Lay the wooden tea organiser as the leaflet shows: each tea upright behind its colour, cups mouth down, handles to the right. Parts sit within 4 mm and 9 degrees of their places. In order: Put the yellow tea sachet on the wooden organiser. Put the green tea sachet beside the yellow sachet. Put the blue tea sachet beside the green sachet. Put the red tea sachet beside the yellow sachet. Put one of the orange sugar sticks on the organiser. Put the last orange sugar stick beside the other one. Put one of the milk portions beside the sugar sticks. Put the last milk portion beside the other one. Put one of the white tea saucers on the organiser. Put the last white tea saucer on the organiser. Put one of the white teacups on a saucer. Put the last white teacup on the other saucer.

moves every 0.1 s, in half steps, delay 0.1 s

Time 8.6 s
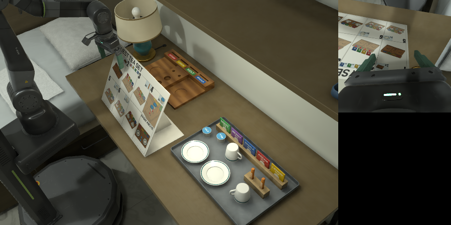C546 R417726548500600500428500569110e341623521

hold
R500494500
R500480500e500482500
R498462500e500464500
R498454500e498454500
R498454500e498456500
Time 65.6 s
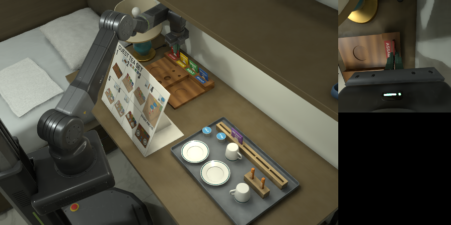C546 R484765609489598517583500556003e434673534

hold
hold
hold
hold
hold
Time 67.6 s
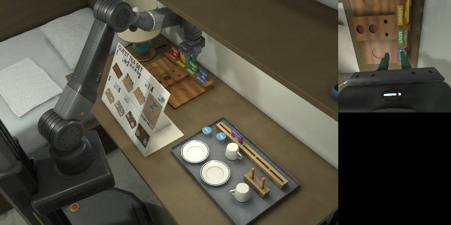C546 R503747558491599514580499560030e441643503

R537498390497496498500
R537500390495496497500
R536498392496496495500
R536498392
R536498392497498498500
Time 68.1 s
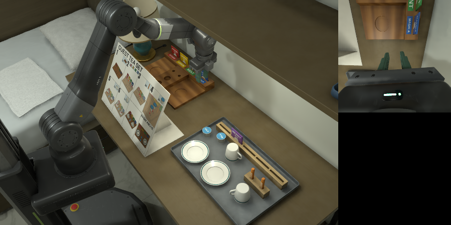C546 R513747529493599511577498563030e445638490

R536500392495496497500
R537500393495496497500
R536500392497496498500
R536500392497496498500
R536498392497496496500
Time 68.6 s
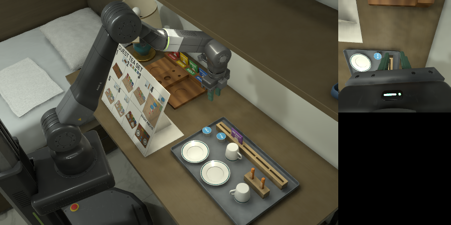C546 R523747502495600508576499566030e450638480

R536498392497496496500
R536498392495496497500
R536500394
R536500394497498498500
R536498392497496496500
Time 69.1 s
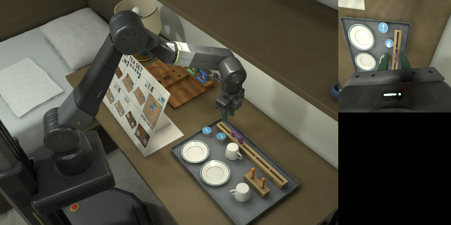C546 R533747473496600505573499568030e456639467

R535498393497496496500
R535498393495496497500
R535498393
R535500393497498498500
R535500393497498498500
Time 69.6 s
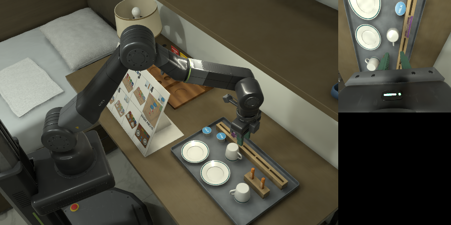C546 R544747441498600502571499571030e465646451

R535500396497498498500
R532498406497498498500
R526498421
R517502445499498497500
R510510466
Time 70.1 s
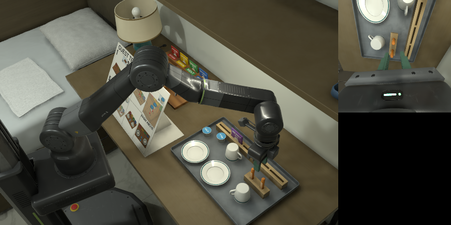C546 R553748416500600500570500572030e471654440

R503514483
R500516491
R499514497
R499508502
hold
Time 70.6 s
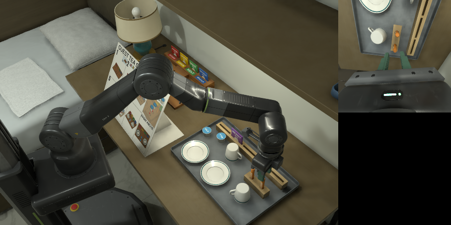C546 R554752412500600500569500572030e473657438

hold
R497498501
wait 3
R498498503
R497498505
hold
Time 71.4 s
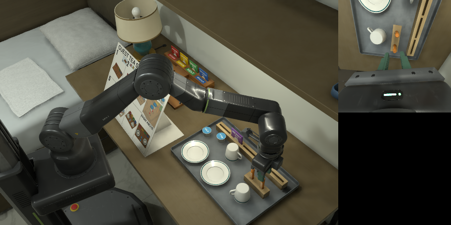C546 R554752412500600500569500572030e473657438

hold
hold
R497512501
R497526501
R497536501499500502500
R497536501
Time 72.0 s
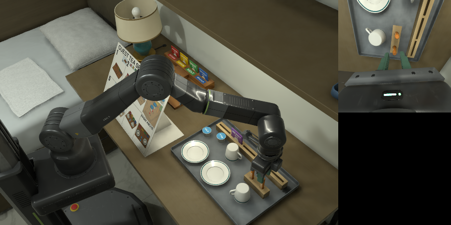C546 R554756412500600500569500572030e473658438

R497532501
R497522501
R497510501
hold
hold
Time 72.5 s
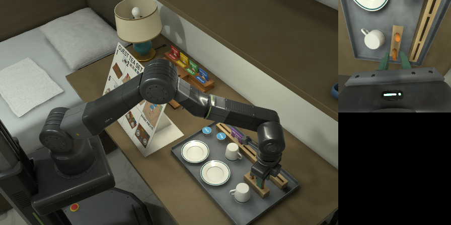C546 R554763412499600500569500572030e476661438

R497498501500500500470
hold
hold
hold
hold
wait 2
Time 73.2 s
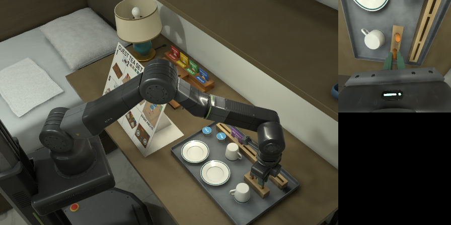C546 R554763412499600500569500572011e476661438

hold
R499476502
R499450502
R496424503
R493410508
R488402521
R482404540
